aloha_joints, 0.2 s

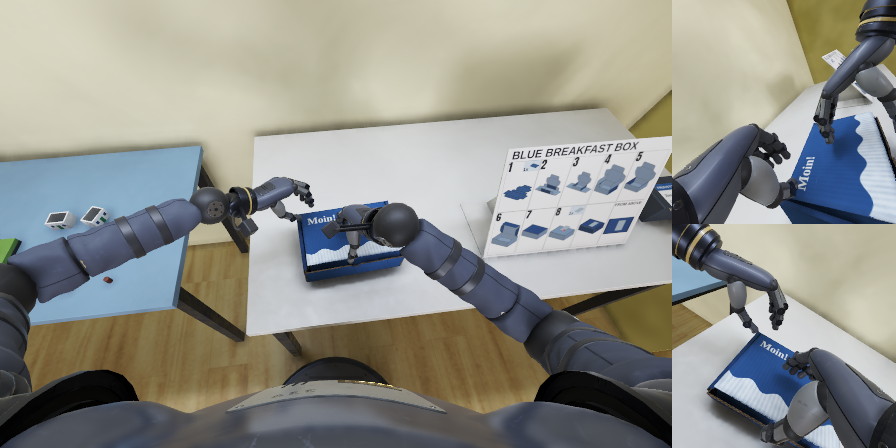R joints 22 25 -51 116 17 -78 50, 436 -22 139, -11 19 -98, 97 22 -7, 85, tips 15 -3 124, 21 97 125, 4 97 125, -13 97 121, -28 97 106. L joints 41 48 -71 98 85 -16 -14, 518 83 145, 9 -47 -88, -69 61 -39, 29, tips 15 -26 124, 21 -69 125, 4 -70 125, -13 -68 122, -28 -69 109. Torso joints 809. Base. Head 0 58. Camera 118 0 725, 53 0 -85, 0 -100 0
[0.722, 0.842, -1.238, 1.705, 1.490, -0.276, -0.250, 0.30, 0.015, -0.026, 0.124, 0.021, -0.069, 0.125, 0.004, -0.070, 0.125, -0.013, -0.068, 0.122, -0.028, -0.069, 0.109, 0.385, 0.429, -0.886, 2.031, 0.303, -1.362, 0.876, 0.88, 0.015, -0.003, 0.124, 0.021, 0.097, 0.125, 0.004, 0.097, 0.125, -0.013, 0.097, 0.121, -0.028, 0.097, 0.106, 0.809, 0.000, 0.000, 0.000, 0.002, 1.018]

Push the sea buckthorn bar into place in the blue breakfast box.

[0.728, 0.771, -1.164, 1.567, 1.826, -0.417, -0.688, 0.23, 0.015, -0.029, 0.124, 0.021, -0.064, 0.125, 0.004, -0.064, 0.125, -0.013, -0.063, 0.122, -0.028, -0.065, 0.109, 0.362, 0.439, -0.894, 2.036, 0.261, -1.316, 0.883, 0.88, 0.015, -0.003, 0.124, 0.021, 0.096, 0.125, 0.003, 0.096, 0.125, -0.013, 0.098, 0.122, -0.027, 0.097, 0.106, 0.808, 0.000, 0.000, 0.000, 0.002, 1.018]
